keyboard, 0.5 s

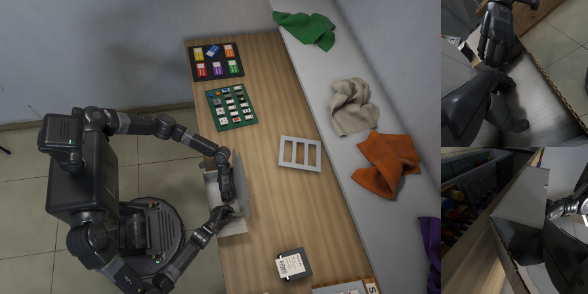R 94 1397 373, 84 52 16, -19 1 98, 2, tips 14 39 124, 22 56 125, 3 55 126, -13 54 121, -28 51 109. L 57 1417 500, 0 100 -1, -21 1 98, 74, tips 16 -2 124, 21 -91 125, 4 -90 125, -13 -91 122, -27 -92 108. Base. Camera 2234, 3 88 47, 100 -3 0

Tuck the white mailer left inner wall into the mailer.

R> a3 r23 k2 e1 j16 z16 thumb 1 -11 0 index 0 10 0 middle 0 10 -1 ring 0 11 0 little 0 13 0 L> x1 middle 0 -1 1 little 0 -2 -1
